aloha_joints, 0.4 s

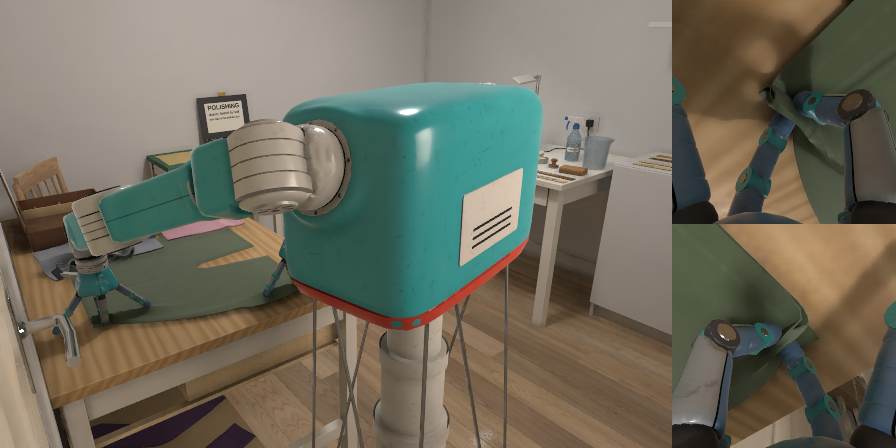R joints 61 28 -81 95 64 -78 -86, 387 -79 813, 1 0 -100, -98 22 -1, 1, tips 0 -12 122, 90 0 113, 0 2 121, -89 0 115. L joints 64 31 -70 36 -99 71 3, 593 308 814, 1 -1 -100, 97 -23 1, 2, tips 0 18 122, 92 0 112, 0 2 122, -92 0 112. Torso joints 504. Base. Camera -422 668 1383, 63 -69 -35, -74 -67 -2
[1.122, 0.536, -1.222, 0.637, -1.724, 1.239, 0.059, 0.02, 0.000, 0.018, 0.122, 0.092, 0.000, 0.112, 0.000, 0.002, 0.122, -0.092, 0.000, 0.112, 1.071, 0.488, -1.417, 1.662, 1.114, -1.358, -1.506, 0.00, 0.000, -0.012, 0.122, 0.090, 0.000, 0.113, 0.000, 0.002, 0.121, -0.089, 0.000, 0.115, 0.504, 0.000, 0.000, 0.000]

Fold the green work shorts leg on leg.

[1.123, 0.538, -1.223, 0.640, -1.724, 1.244, 0.063, 0.00, 0.000, -0.005, 0.108, 0.086, 0.000, 0.117, 0.000, 0.032, 0.093, -0.084, 0.000, 0.118, 1.074, 0.490, -1.415, 1.665, 1.121, -1.363, -1.505, 0.00, 0.000, 0.011, 0.106, 0.084, 0.000, 0.117, 0.000, -0.027, 0.094, -0.082, 0.000, 0.119, 0.504, 0.000, 0.000, 0.000]
